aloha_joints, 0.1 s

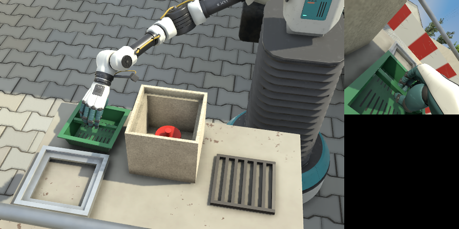R joints 25 62 58 82 -39 -42, 509 -709 54, 29 -17 -94, 95 0 30, 8, tips 16 37 123, 21 60 125, 5 60 125, -13 60 121, -28 59 109. Torso joints 233. Base. Camera 1464 -278 1145, -69 -12 -72, -17 99 0
[0.429, 1.075, 1.009, 1.427, -0.674, -0.734, 0.08, 0.016, 0.037, 0.123, 0.021, 0.060, 0.125, 0.005, 0.060, 0.125, -0.013, 0.060, 0.121, -0.028, 0.059, 0.109, 0.233, 0.000, 0.000, 0.000]

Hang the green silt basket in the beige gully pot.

[0.389, 1.124, 1.073, 1.432, -0.672, -0.662, 0.00, 0.017, 0.052, 0.118, 0.021, 0.051, 0.122, 0.005, 0.056, 0.123, -0.013, 0.058, 0.120, -0.028, 0.058, 0.109, 0.233, 0.000, 0.000, 0.000]
